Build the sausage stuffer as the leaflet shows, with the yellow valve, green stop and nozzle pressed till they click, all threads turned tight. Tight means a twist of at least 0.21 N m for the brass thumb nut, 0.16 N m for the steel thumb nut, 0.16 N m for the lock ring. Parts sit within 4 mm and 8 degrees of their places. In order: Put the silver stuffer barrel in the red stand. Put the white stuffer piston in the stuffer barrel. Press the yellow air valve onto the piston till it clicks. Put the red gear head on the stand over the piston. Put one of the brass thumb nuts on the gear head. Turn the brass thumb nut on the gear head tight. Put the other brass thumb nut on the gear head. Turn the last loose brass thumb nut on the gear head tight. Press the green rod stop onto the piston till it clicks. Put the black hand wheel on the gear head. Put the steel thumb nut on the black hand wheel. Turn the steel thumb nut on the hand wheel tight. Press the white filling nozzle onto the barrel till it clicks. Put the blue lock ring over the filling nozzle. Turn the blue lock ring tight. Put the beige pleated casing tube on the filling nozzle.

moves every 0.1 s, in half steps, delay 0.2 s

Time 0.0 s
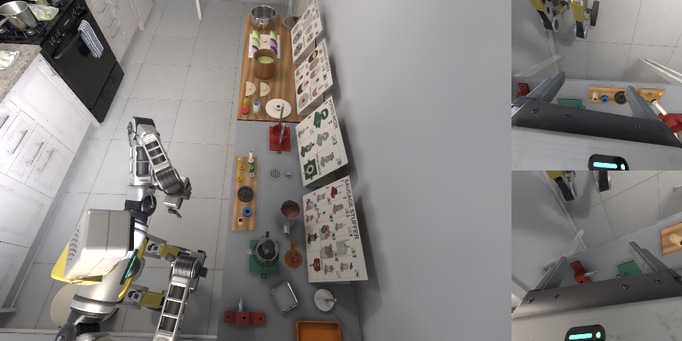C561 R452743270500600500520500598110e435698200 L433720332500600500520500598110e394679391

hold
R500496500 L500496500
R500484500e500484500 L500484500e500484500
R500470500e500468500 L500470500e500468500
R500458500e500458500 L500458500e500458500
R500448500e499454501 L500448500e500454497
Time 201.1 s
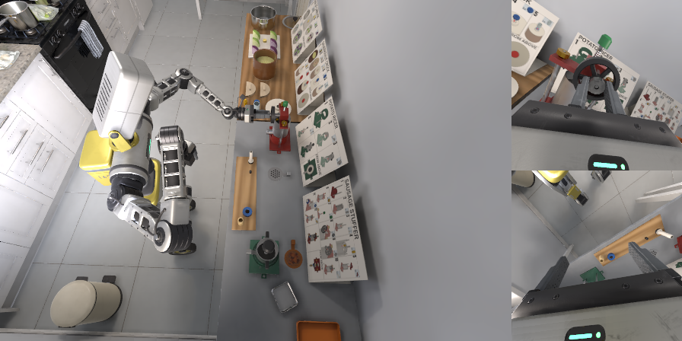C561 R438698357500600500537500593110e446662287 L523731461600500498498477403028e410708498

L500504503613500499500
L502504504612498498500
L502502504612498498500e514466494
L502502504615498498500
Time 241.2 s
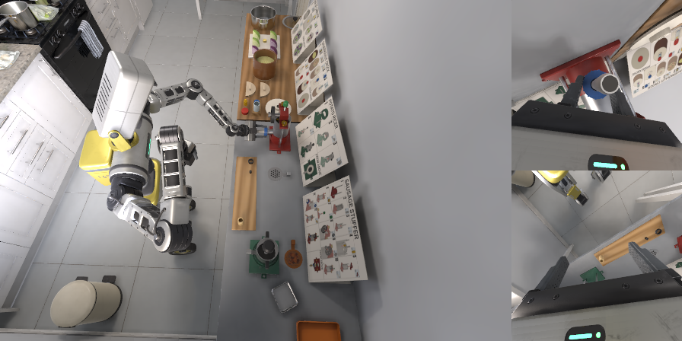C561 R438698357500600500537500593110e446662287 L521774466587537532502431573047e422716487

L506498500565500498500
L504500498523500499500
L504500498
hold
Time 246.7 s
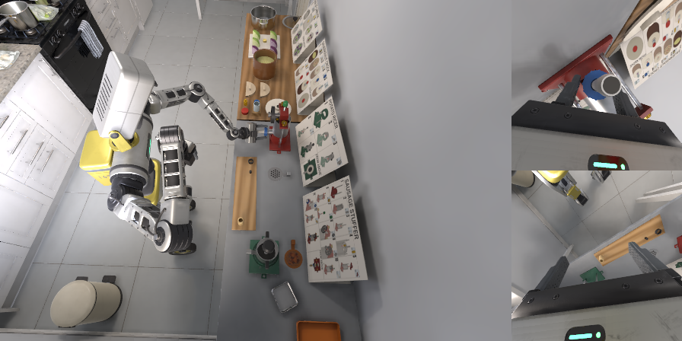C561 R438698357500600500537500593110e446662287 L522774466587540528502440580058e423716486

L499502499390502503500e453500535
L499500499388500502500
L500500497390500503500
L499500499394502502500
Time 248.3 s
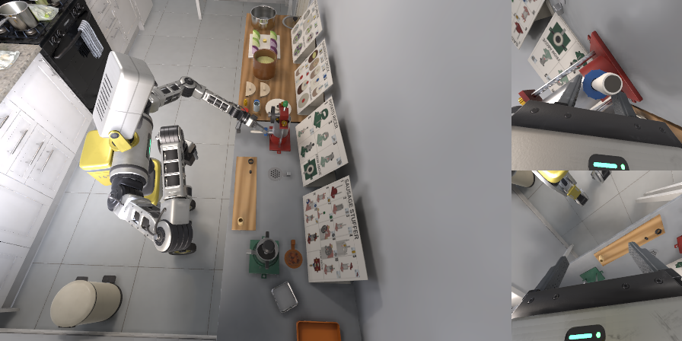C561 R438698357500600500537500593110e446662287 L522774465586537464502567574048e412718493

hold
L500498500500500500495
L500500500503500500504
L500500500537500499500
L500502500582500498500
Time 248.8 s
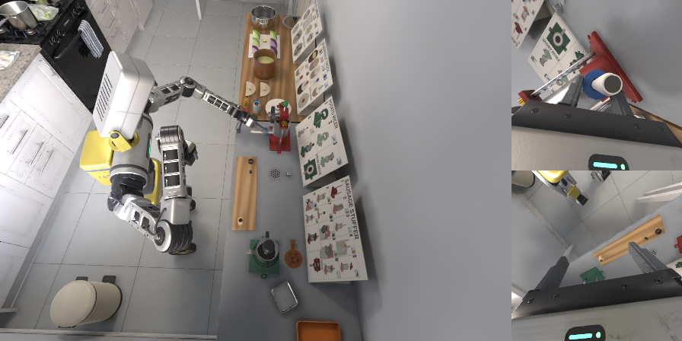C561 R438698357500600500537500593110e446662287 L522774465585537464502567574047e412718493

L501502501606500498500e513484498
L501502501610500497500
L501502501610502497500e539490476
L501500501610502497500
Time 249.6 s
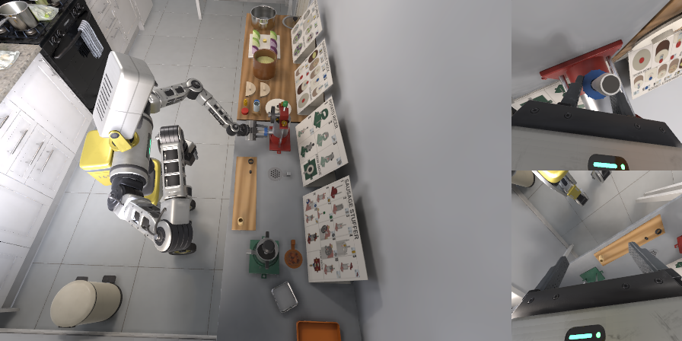C561 R438698357500600500537500593110e446662287 L522774466587538531502434575047e422716487

L501498499571500498500
L501500499528500499511
hold
L500502500496500499500
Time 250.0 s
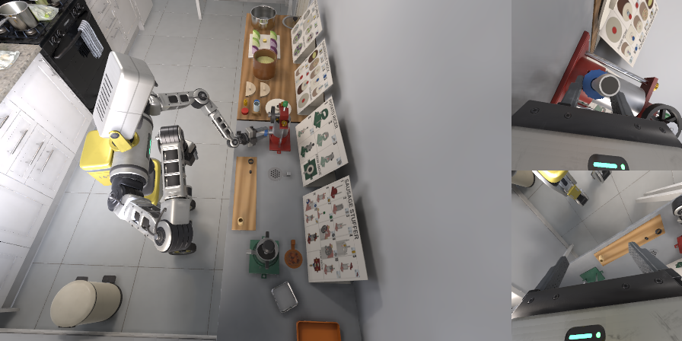C561 R438698357500600500537500593110e446662287 L522774466588511547501402521048e430721475

L500504500460500501500e491484522
L500504503418500502500
L500500503395500503500
L499500499390500503500e455474559
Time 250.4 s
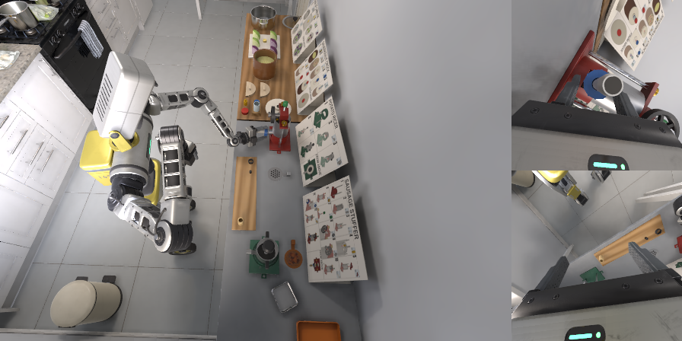C561 R438698357500600500537500593110e446662287 L522774466588520544501408539058e430720476

L500500497388502502500
L501500496388502502500
L499502499390502503500
L500500500390502503500
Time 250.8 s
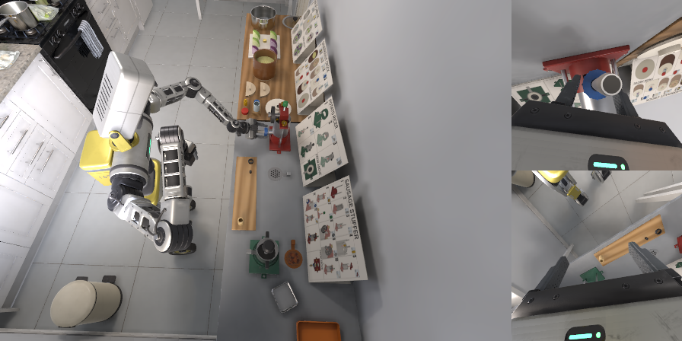C561 R438698357500600500537500593110e446662287 L522774466587547514502467595058e420715489

L500500500390500503500
L499500499393500503500
L499498499428502501500
L500498500473502499495
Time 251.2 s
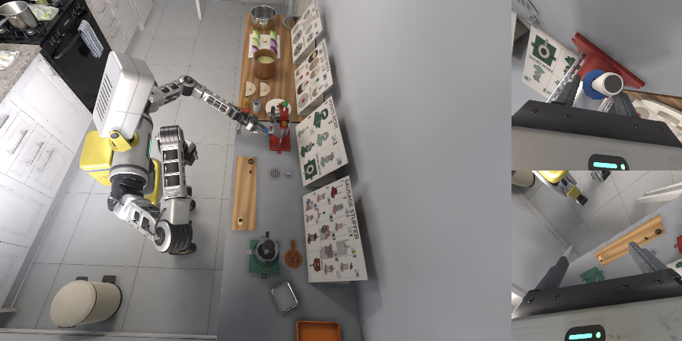C561 R438698357500600500537500593110e446662287 L522774465586544474502549587058e412717494

hold
L499502499500500500495
L499502499
L500500500500500500495
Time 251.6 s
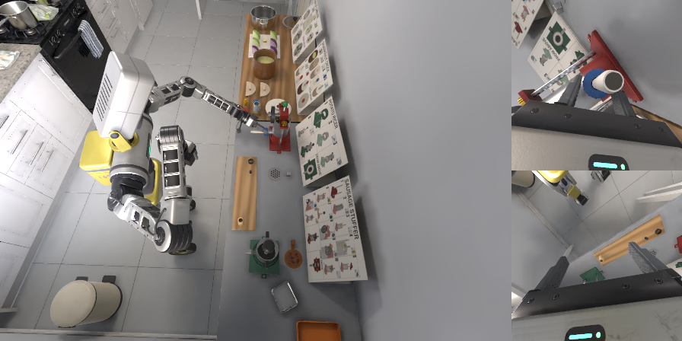C561 R438698357500600500537500593110e446662287 L522774465586537464502567574048e413718493

hold
L500500500504500498495
L501502499540500499504
L503502500582500498500
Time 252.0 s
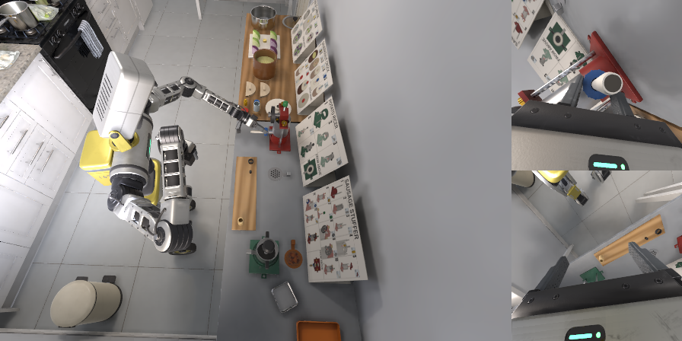C561 R438698357500600500537500593110e446662287 L522774465586537464502567574048e413718493

L501502501605500497500e513484498
L501502501610500497500
L501502501610502497500
L501502501609502498500
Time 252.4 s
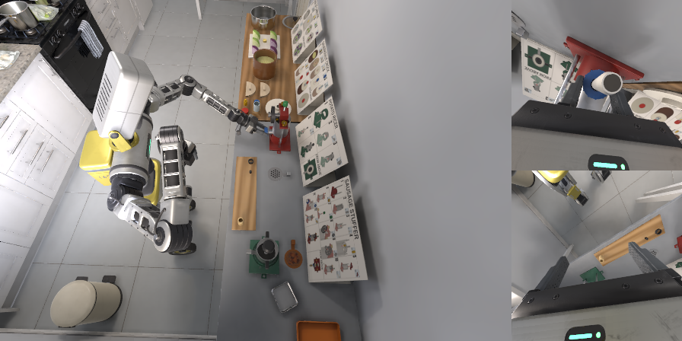C561 R438698357500600500537500593110e446662287 L522774465586550492502511599047e413716494

L501502501610500497500e552506453
L501500501610500497500
L501500501610500497500
L501500501607500497500
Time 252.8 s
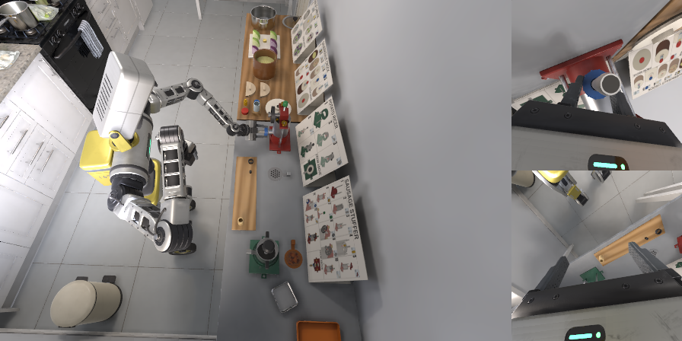C561 R438698357500600500537500593110e446662287 L522774466587537531502434575047e423716487

L503500500574500498500e528520452
hold
L501500499504500498500
hold
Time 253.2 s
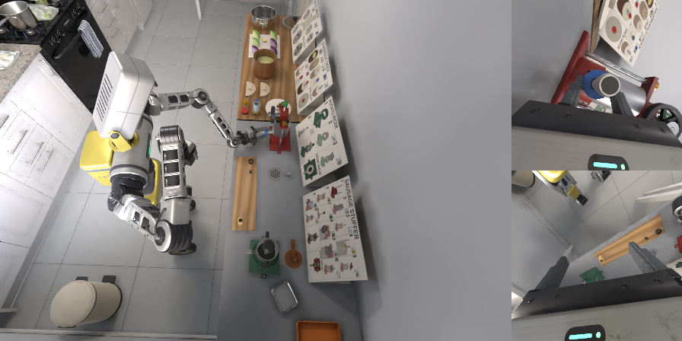C561 R438698357500600500537500593110e446662287 L522774466588511546501402520047e431721475

hold
L501500499499500499511
hold
hold
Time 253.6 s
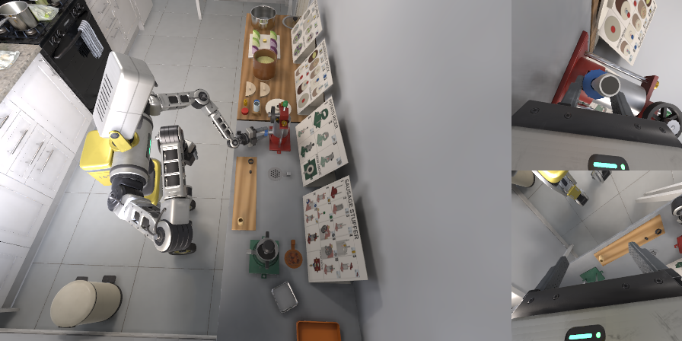C561 R438698357500600500537500593110e446662287 L522774466588511547501402520047e431721474

hold
L499500501497500500500
L500502503463500501500
L501502501418500502500
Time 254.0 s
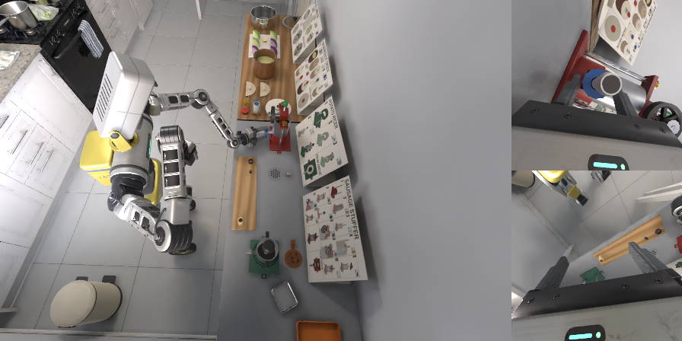C561 R438698357500600500537500593110e446662287 L522774466588510546501402521058e431721474

L499500501395500503500e459472561
L499500499390500503500
L501500499390500503500
L501502499390500503500e455490542
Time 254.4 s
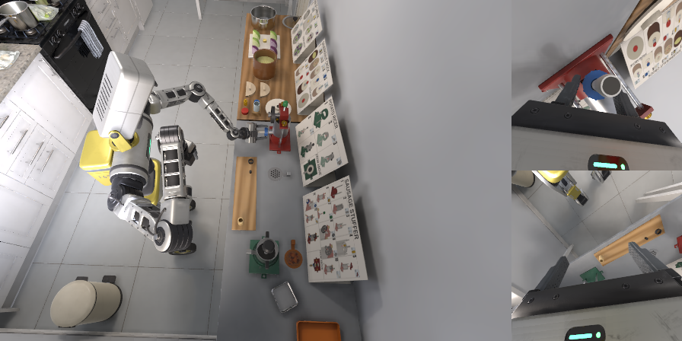C561 R438698357500600500537500593110e446662287 L522774466587537532502432573058e426717483

L499502499390502503500
L499500499388502502500
L499500499388500502500
L500500500394500502500
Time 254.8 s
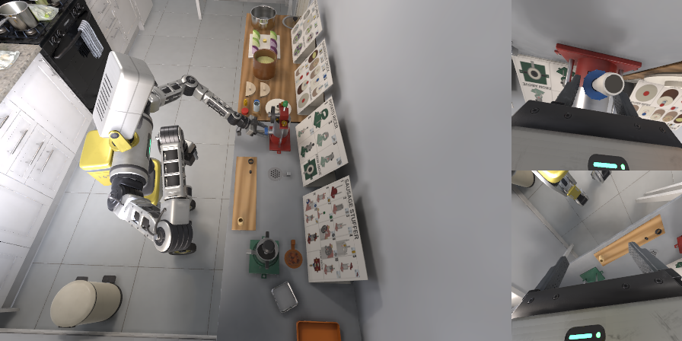C561 R438698357500600500537500593110e446662287 L522774465586550493503509600058e416715493

L500498500428502501500
L499500499472502501495
hold
L499500499501500499495
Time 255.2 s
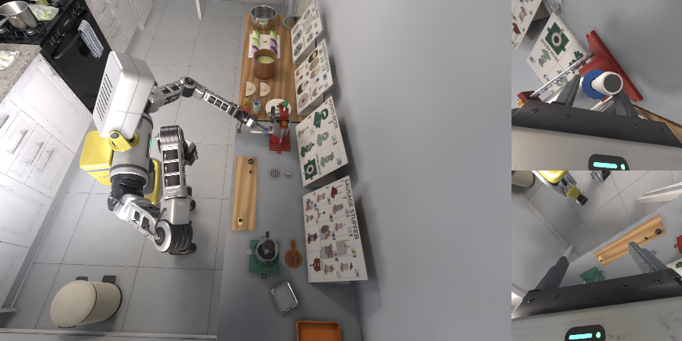C561 R438698357500600500537500593110e446662287 L522774465586537464502567574058e413718493

hold
L500500500500500500495
hold
L501500499504500501500
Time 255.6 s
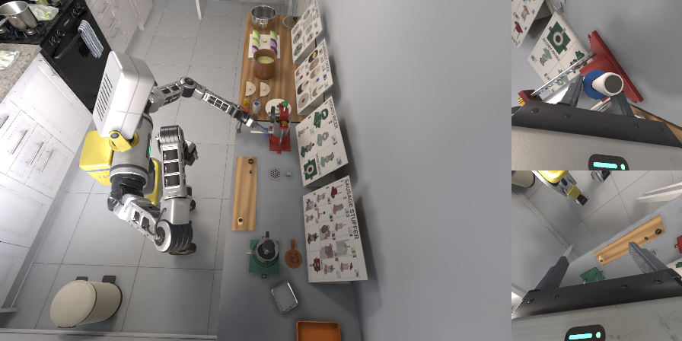C561 R438698357500600500537500593110e446662287 L522774465586537464502567574047e412719493

L501502499538500500500
L503502500582500498495
L501502501606500498500e513484498
L501502501610502497500
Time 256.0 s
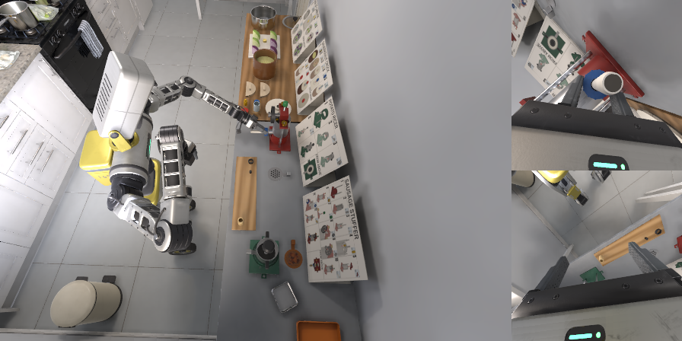C561 R438698357500600500537500593110e446662287 L522774465586546477502542591047e412717494

L501502501610502497504e539492476
L501502501610502497500
L503502500610500497500e554506452
L503500500610500497500
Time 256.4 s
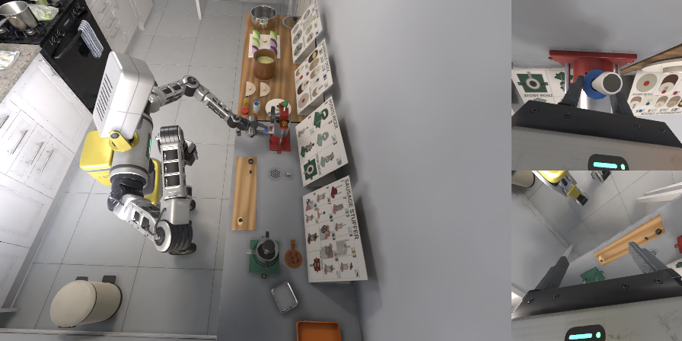C561 R438698357500600500537500593110e446662287 L522774466587548513503470595047e417715491

L501500501612500498500
L501500501609500498500e542530435
L503500500574500498500
L501500499528500499511
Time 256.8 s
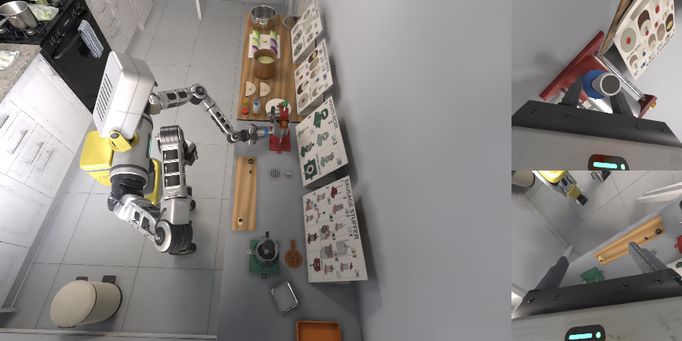C561 R438698357500600500537500593110e446662287 L522774466588517545501405533047e430720477

hold
hold
hold
L500502500496500499500
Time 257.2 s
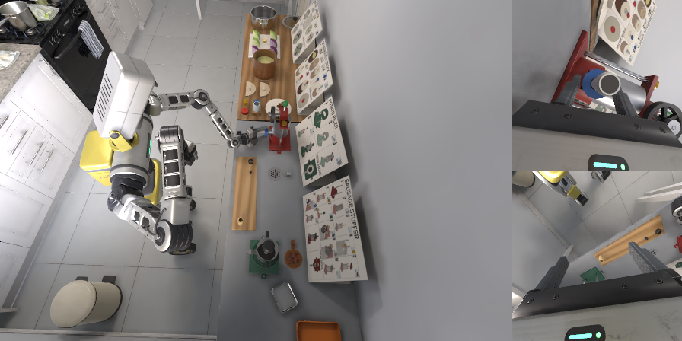C561 R438698357500600500537500593110e446662287 L523774466588511547501402520058e431721474

L501502501462500500500
L500502503418500502500e472474550
L499500501395500503500
L500500497391502502500
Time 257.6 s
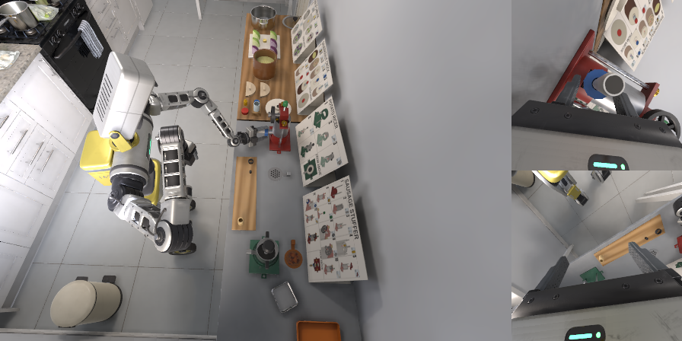C561 R438698357500600500537500593110e446662287 L523774466588520544501408540058e430720476

L500502497390502503500e449482554
L500500500390502503500
L501500499390500503500
L499502499390500503500
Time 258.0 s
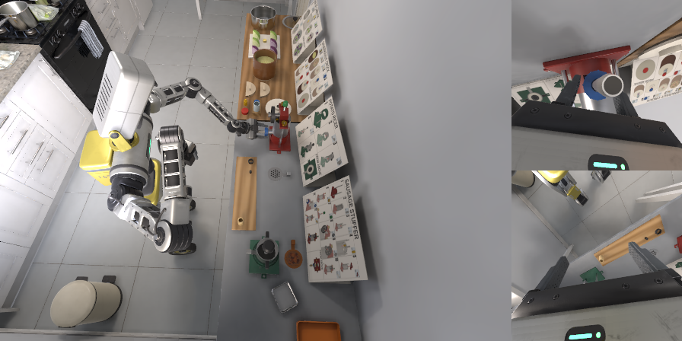C561 R438698357500600500537500593110e446662287 L523774465587548514503468595058e420716489

L499500499390502501500
L500500500394502502500
L500498500428502501500
L500496497470502499500
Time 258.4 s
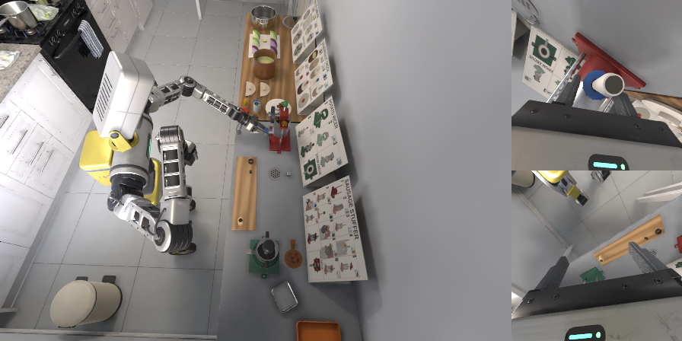C561 R438698357500600500537500593110e446662287 L523774465586544473502549587058e413717494

hold
L500500500
L500502500503500500495
hold
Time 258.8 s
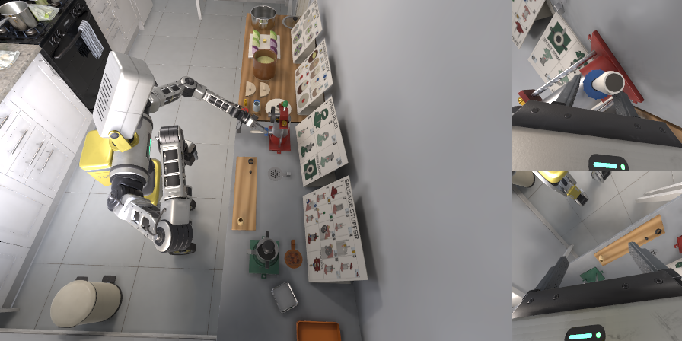C561 R438698357500600500537500593110e446662287 L523774465585537463503567574058e413718493

L500500500500500500495
hold
L500500500500500500495
hold
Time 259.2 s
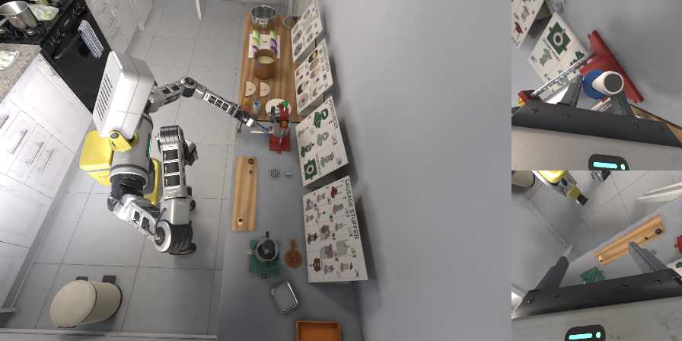C561 R438698357500600500537500593110e446662287 L523774465586537464503567574049e413718493

L500500500503500500500
L501502499538500500500
L500502500583500499495
L500504500606500498500e506488500
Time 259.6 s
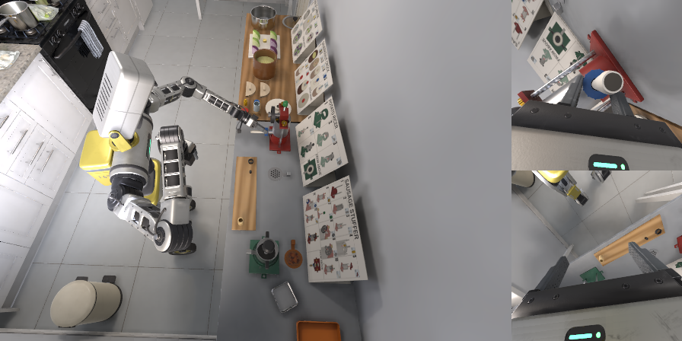C561 R438698357500600500537500593110e446662287 L523774465586538465503564577048e413718493

L501502501610500497500
L501502501610500497500e536492476
L501502501610502497500
L501502501610502497500e551506455
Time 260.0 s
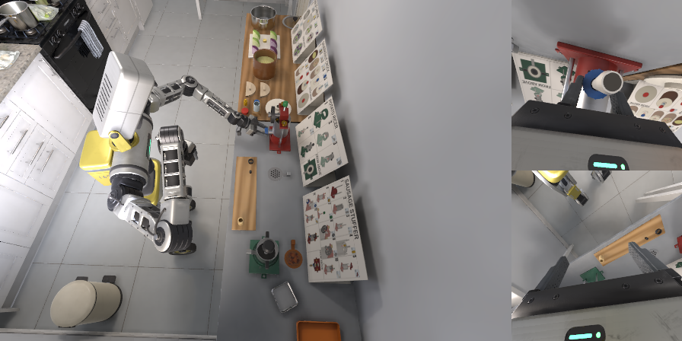C561 R438698357500600500537500593110e446662287 L523774465586550503502491600048e415716493

L501502501610500497500
L501502501612500498500
L501500501609498498500e543528434
L501500501574498498504
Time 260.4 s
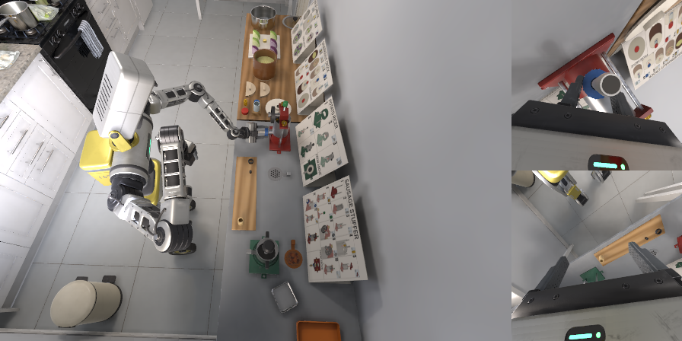C561 R438698357500600500537500593110e446662287 L523774466588530537502420560048e425717483

L501500501528500499511
L500500500504500498500
hold
hold
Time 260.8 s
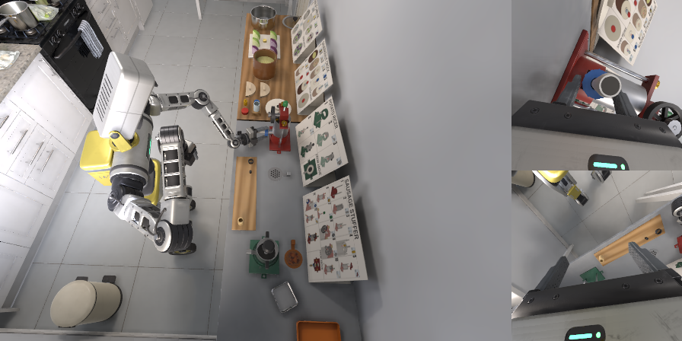C561 R438698357500600500537500593110e446662287 L523774466588510547501402520059e431721474

L501500501497500500500
L501502501462500503500
L500502503418500502500e473474549
L499500501394500502500
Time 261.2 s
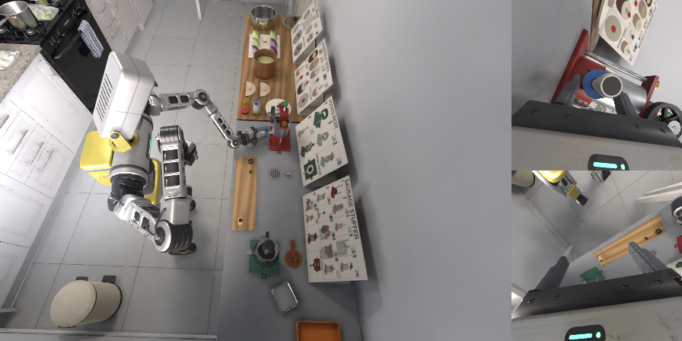C561 R438698357500600500537500593110e446662287 L523774466588516545501405531059e430721476

L500500497390500503500
L500502497390502503500e453480552
L500502497390502503500
L500500500390500503500
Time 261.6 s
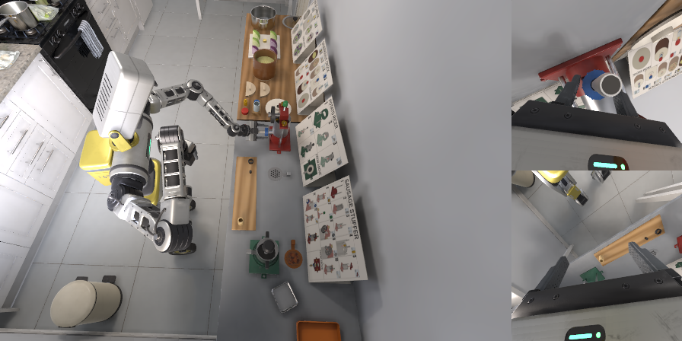C561 R438698357500600500537500593110e446662287 L523774465587546519503458591059e421715488

L499500499390500503500
L499500499391502502500
L500500497394502502500
L500498500428500501500
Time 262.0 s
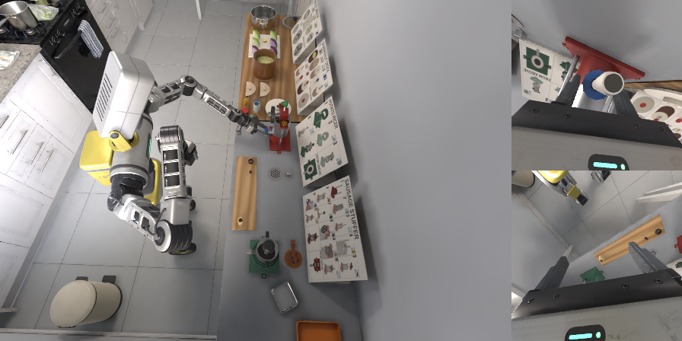C561 R438698357500600500537500593110e446662287 L523774465586548483502530595059e414716493

L501496499472500498495
hold
L499502499500502500495
L500502500501502501495
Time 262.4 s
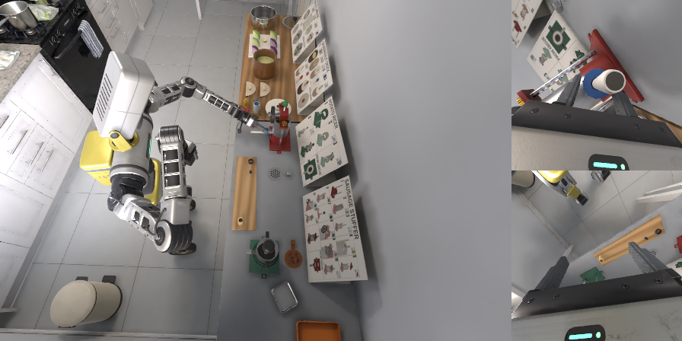C561 R438698357500600500537500593110e446662287 L523774465586537464502567574054e413718493

L500500500501500501495
L500500500500500500495
hold
L500500500501500499495
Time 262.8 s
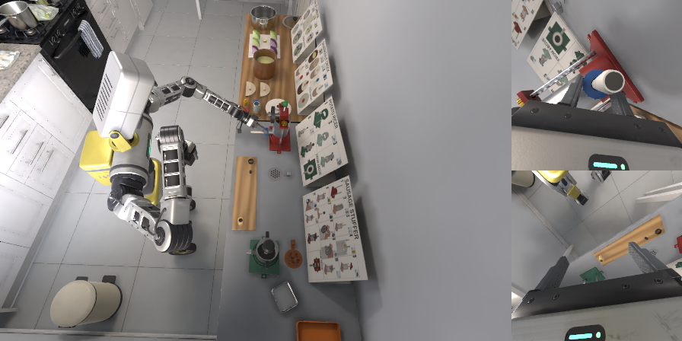C561 R438698357500600500537500593110e446662287 L523774465585537464502567574048e414718493

L500500500504500498504
L500502500537500499500
L500502500582500498500
L500504500606500498500e510488498
L501502501610502497500
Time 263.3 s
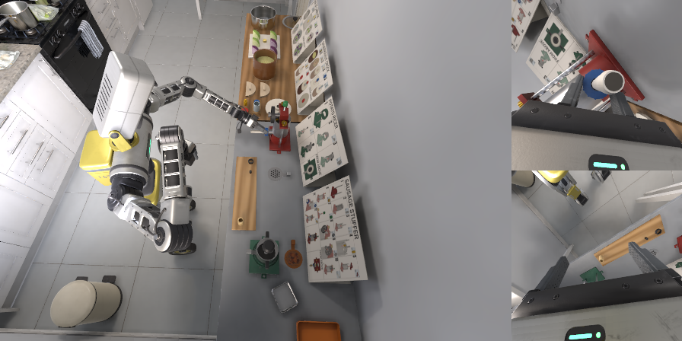C561 R438698357500600500537500593110e446662287 L523774465586543472502551586047e413717494

L501502501610502497500
L501502501610502497500e544502465
L501502501610500497500
L501502501610500497500e552514445
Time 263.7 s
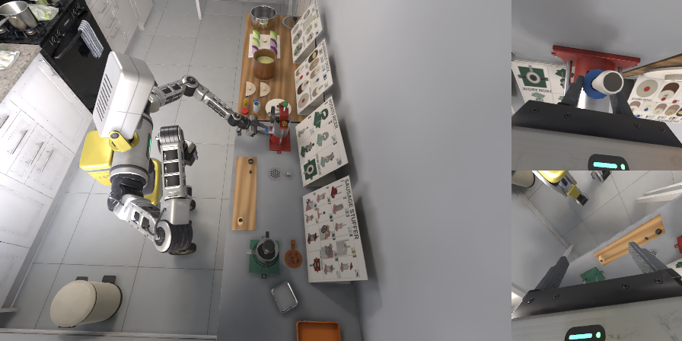C561 R438698357500600500537500593110e446662287 L523774465587548513503470595047e420715489

L501502501610500497500
L501500501607500497500
L501500501574498498500
L500500500e513506477
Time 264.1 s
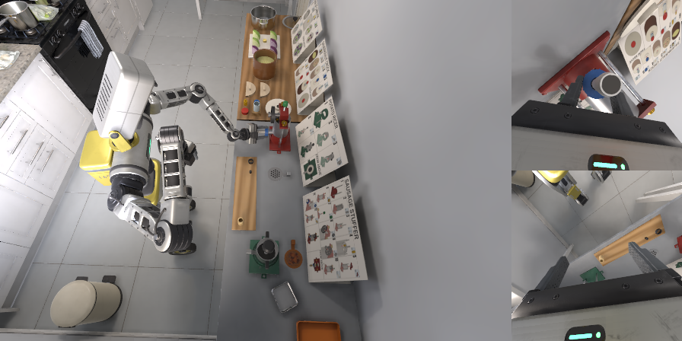C561 R438698357500600500537500593110e446662287 L523774466588526540502414551047e428718480

L500500500504500498500
hold
L500500500501500499511
hold
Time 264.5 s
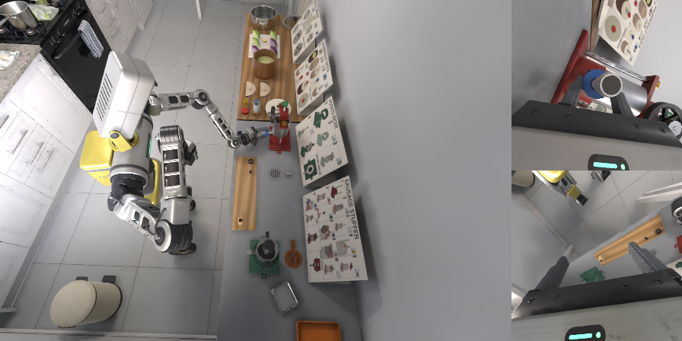C561 R438698357500600500537500593110e446662287 L523774466588511547501402521047e431721474

L500500500496500499500
L500502500463500501500
L501502501424500502500
L500502500402500502500e461472559
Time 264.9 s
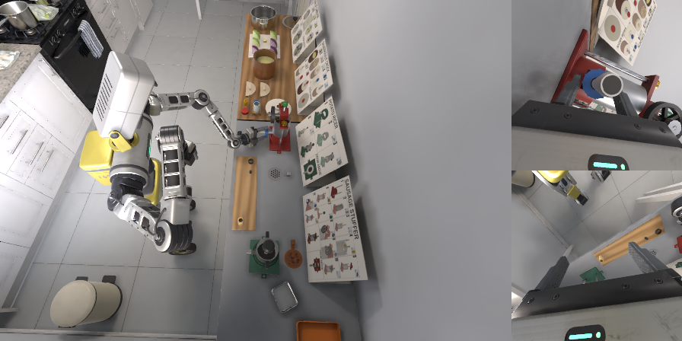C561 R438698357500600500537500593110e446662287 L523774465588513546501403525058e430720476

L499502499397500502500
L501500499395502503500
L501500499395502503500e455488545
L499500499397502502500
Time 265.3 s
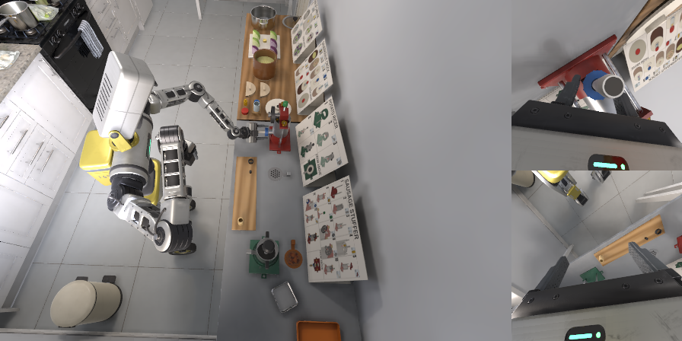C561 R438698357500600500537500593110e446662287 L523774466587539530502436577058e424717485

L499500499401500503500
L500500500432500502500
L500498500473502499495
hold
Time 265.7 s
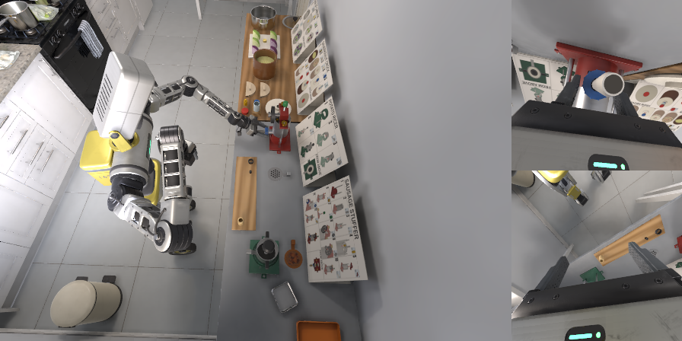C561 R438698357500600500537500593110e446662287 L523774465586550490502515599058e414716493

L500500500501500501495
L500502500501500501495
L500500500501500499495
L500500500501500499495
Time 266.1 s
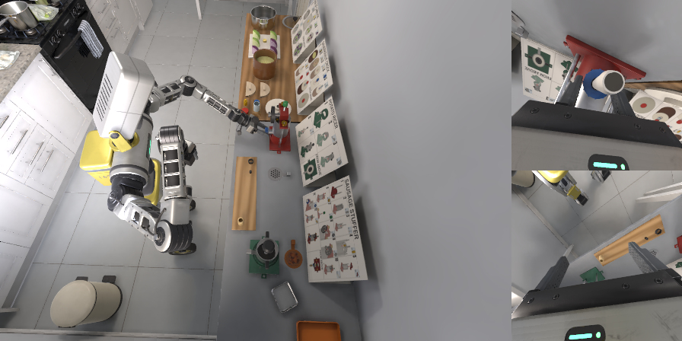C561 R438698357500600500537500593110e446662287 L523774465586549487503521598048e414716493

hold
L500500500500500500495
L500502500503500500504
L500502500535500500500
L500502500578500499500e528488485
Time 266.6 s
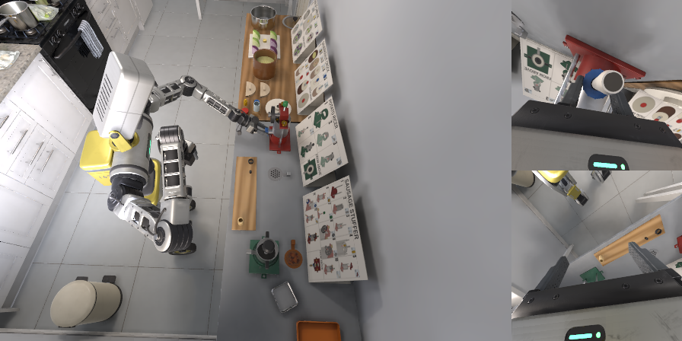C561 R438698357500600500537500593110e446662287 L523774465586549487503520598047e414717493

L500504500598500498500
L501502501603500498500
L501502501603500498500e551508452
L501502501605500497500
